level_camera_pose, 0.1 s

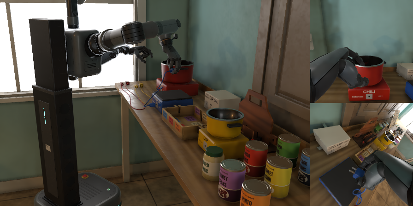R 101 349 1659, -8 98 19, 55 21 -81, 19, tips 16 28 123, 25 63 124, 6 63 124, -13 42 57. L -42 345 1994, 67 65 -37, -73 46 -51, 24, tips 16 -18 124, 26 -74 125, 6 -43 75, -13 -40 66. Base. Camera 574, 0 31 95, 100 -1 0
R525587665492598519555521419019t500500500i500500500m500500500r500500500 L489586748567565463427546449024t500500500i500500500m500500500r500500500 B500500500

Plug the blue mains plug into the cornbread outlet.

R537592664502599513545511412004t508546475i498474488m500476487 L490586749567565463427546449024t499501500
